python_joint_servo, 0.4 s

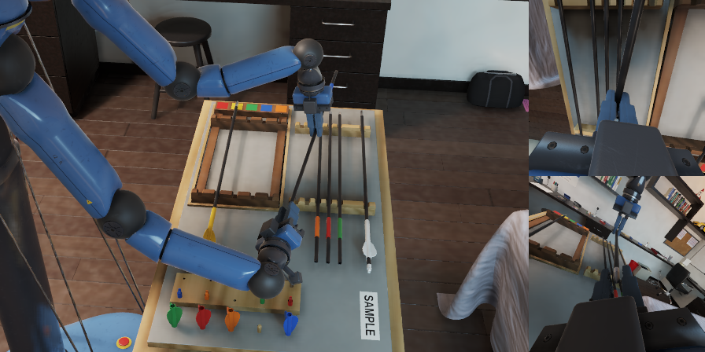R joints 6 25 49 91 -87 -149, 589 -42 176, 15 99 0, 73 -11 67, 18. L joints 9 32 77 3 -100 -108, 641 299 174, 15 -2 -99, -98 15 -15, 8. Torso joints 793. Base. Camera 626 -1285 1229, -6 79 -61, 100 9 1
right.servo_j([0.098, 0.429, 0.850, 1.585, -1.522, -2.603])
right.gripper.move(0.018)
left.servo_j([0.166, 0.556, 1.340, 0.048, -1.754, -1.880])
left.gripper.move(0.008)
torso.move(0.793)
base.move(0.000, 0.000, 0.000)

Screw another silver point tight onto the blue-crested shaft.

right.servo_j([0.097, 0.424, 0.858, 1.586, -1.516, -2.679])
right.gripper.move(0.000)
left.servo_j([0.166, 0.557, 1.339, 0.049, -1.754, -1.880])
left.gripper.move(0.000)
